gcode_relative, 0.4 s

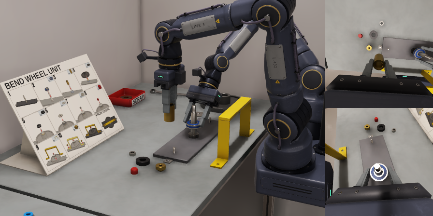R 400 81 928, 10 63 -77, 99 -17 0, 51. L 392 285 1044, 0 1 -100, 0 -100 -1, 31. Base. Camera -227 1544 1527, 43 -84 -33, -89 -45 -1

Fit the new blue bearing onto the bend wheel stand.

T1 G91 G1 X-0.2 Y0.0 Z-23.1 A0.0 B0.0 C0.0 S41.8
T2 G91 G1 X0.0 Y0.0 Z0.0 A0.0 B0.0 C0.0 S21.8
